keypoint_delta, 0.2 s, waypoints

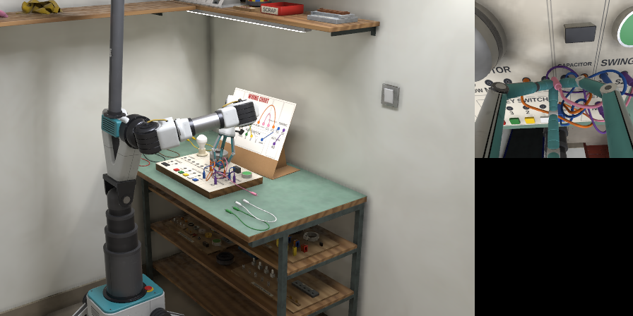R -85 1041 2782, -23 96 -16, 7 -15 -99, 4, tips 0 -7 198, 11 9 200, -4 1 198. Base. Camera 1935, 0 34 94, 100 0 0

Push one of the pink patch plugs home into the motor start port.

R497505504499500497499501505t500512495i483487492m515492493 B500500500
